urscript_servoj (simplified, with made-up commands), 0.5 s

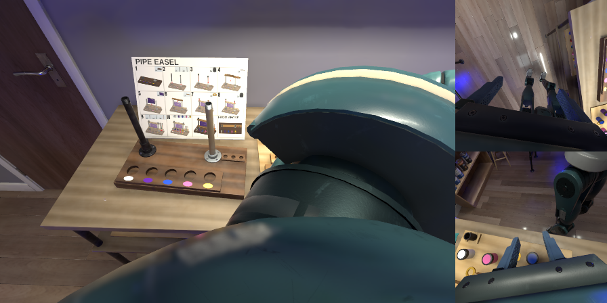R joints 82 129 -113 129 -83 95 33, 31 -414 149, -50 37 -78, 58 81 1, 46. L joints 105 49 -85 118 -73 100 -110, 376 180 337, 0 0 -100, 0 -100 0, 110. Torso joints 496. Base. Head -56 48. Camera 73 -65 582, 37 -55 -74, -83 -56 0
right: servoj([1.4272, 2.2584, -1.9770, 2.2489, -1.4420, 1.6650, 0.5792])
right: rq_move(149)
left: servoj([1.8353, 0.8617, -1.4858, 2.0576, -1.2809, 1.7382, -1.9118])
left: rq_move(0)
set_torso([0.496])
set_base([0.000, 0.000, 0.0000])
set_head([-0.9757, 0.8405])

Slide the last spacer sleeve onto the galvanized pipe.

right: servoj([1.1019, 2.4464, -2.0642, 1.7775, -1.0454, 1.3860, 0.2396])
left: servoj([1.8330, 0.8615, -1.4879, 2.0598, -1.2844, 1.7357, -1.9107])
set_torso([0.497])
set_base([0.000, 0.000, -0.0002])
